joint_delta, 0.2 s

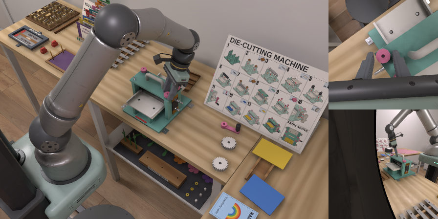R joints 39 34 32 104 -11 66 -153, 462 -93 151, -31 17 -94, 49 87 0, 34. Torso joints 530. Camera -168 -634 981, 50 45 -74, 63 -78 -5

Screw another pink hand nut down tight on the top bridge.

R502487501516497476502506
